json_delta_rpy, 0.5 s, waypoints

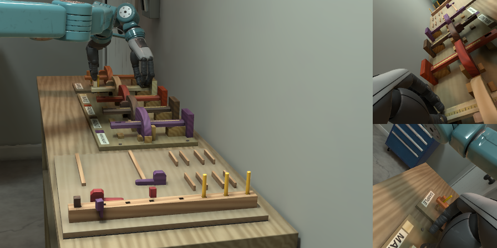R 449 258 86, 1 4 -100, 1 100 4, 11, tips 15 29 125, 15 65 126, 6 44 74. L 595 238 63, 0 0 -100, -36 93 0, 4, tips 15 -37 124, 21 -56 125, 4 -56 124. Base. Camera 220 -1396 424, 30 91 -28, 95 -30 4

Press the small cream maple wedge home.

{"right": {"position": {"x": 0.5, "y": -1.5, "z": -14.5}, "rotation": {"roll": 0.0, "pitch": -0.1, "yaw": 0.0}, "grip": 0.12, "thumb": {"thumb_x": 0.1, "thumb_y": -0.2, "thumb_z": 0.0}, "index": {"index_x": -0.1, "index_y": 0.0, "index_z": -0.1}, "middle": {"middle_x": -0.1, "middle_y": 0.2, "middle_z": -0.4}}, "left": {"position": {"x": -1.0, "y": 1.7, "z": -11.6}, "rotation": {"roll": 0.2, "pitch": 0.3, "yaw": 0.0}, "thumb": {"thumb_x": 0.1, "thumb_y": 0.2, "thumb_z": 0.0}, "index": {"index_x": 0.0, "index_y": -0.2, "index_z": 0.1}, "middle": {"middle_x": 0.0, "middle_y": -1.6, "middle_z": 1.6}}}
